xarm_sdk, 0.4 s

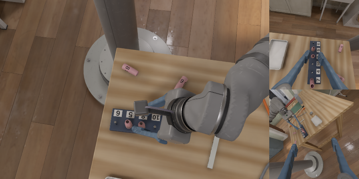R 537 -262 224, 18 73 -66, 78 -52 -36, 124. L 513 85 92, -14 -52 -84, -96 27 0, 29. Camera 649 101 734, -32 -4 -95, 5 100 -6
right.set_servo_cartesian([537.2, -261.6, 224.2, -151.3, -41.6, 36.5])
right.set_gripper_position(850)
left.set_servo_cartesian([513.0, 85.0, 91.6, -179.9, -32.4, -105.9])
left.set_gripper_position(198)

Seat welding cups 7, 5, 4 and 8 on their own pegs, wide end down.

left.set_servo_cartesian([513.4, 84.6, 60.1, -179.8, -32.4, -105.9])
